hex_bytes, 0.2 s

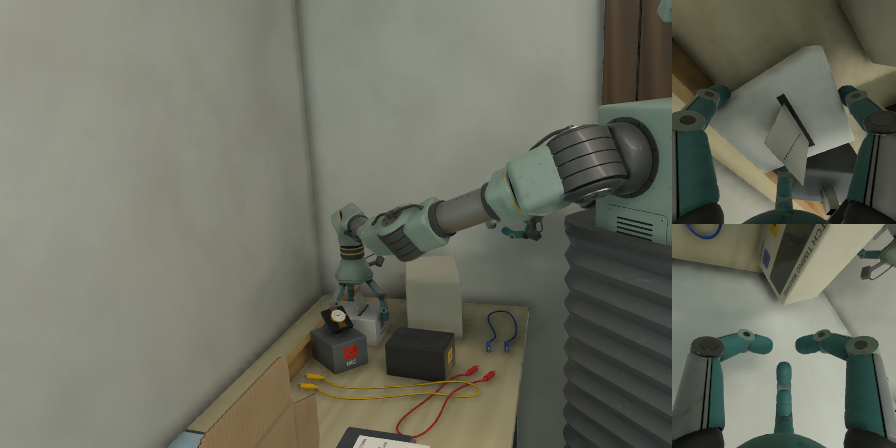R 369 371 1385, -53 57 63, -66 -74 13, 29, tips 0 -22 133, 20 11 133, -19 11 133. L 8 563 1354, 0 100 0, 94 0 -35, 127, tips 0 72 147, 63 -36 147, -61 -35 146. Base. Camera 625, -2 24 97, 100 8 0

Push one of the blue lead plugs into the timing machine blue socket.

800800800800800800CC08008008008008008008008008008008008008008008003FF8006C78036808DD7E49758D77DA800800800
